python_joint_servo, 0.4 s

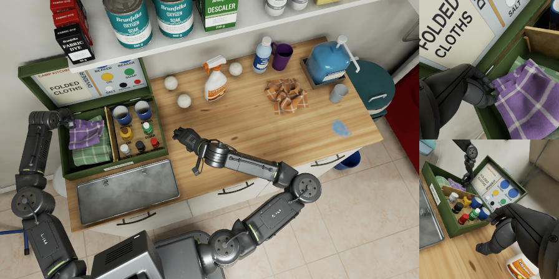R joints 81 76 -74 135 62 -46 37, 470 -178 1073, 30 19 -94, 79 50 35, 53, tips 12 6 104, 18 72 106, 4 72 105, -10 72 102, -23 72 92. L joints 89 25 -92 40 88 -59 6, 721 244 976, -14 3 -99, -98 17 14, 16, tips 13 -26 104, 18 -53 105, 3 -57 106, -11 -53 102, -23 -55 92. Torso joints 719. Base. Camera 78 -159 2077, 35 -11 -93, -29 -96 1
right.servo_j([1.414, 1.335, -1.296, 2.361, 1.088, -0.802, 0.652])
right.gripper.move(0.053)
right.move_thumb(0.012, 0.006, 0.104)
right.move_index(0.018, 0.072, 0.106)
right.move_middle(0.004, 0.072, 0.105)
right.move_ring(-0.010, 0.072, 0.102)
right.move_little(-0.023, 0.072, 0.092)
left.servo_j([1.561, 0.437, -1.605, 0.692, 1.541, -1.034, 0.100])
left.gripper.move(0.016)
left.move_thumb(0.013, -0.026, 0.104)
left.move_index(0.018, -0.053, 0.105)
left.move_middle(0.003, -0.057, 0.106)
left.move_ring(-0.011, -0.053, 0.102)
left.move_little(-0.023, -0.055, 0.092)
torso.move(0.719)
base.move(0.000, 0.000, 0.000)

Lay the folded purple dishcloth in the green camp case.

right.servo_j([1.414, 1.335, -1.297, 2.361, 1.086, -0.801, 0.653])
right.move_little(-0.023, 0.075, 0.091)
left.servo_j([1.628, 0.486, -1.640, 0.794, 1.557, -1.073, 0.156])
left.gripper.move(0.015)
left.move_thumb(0.013, -0.026, 0.105)
left.move_middle(0.003, -0.053, 0.105)
left.move_little(-0.023, -0.054, 0.092)
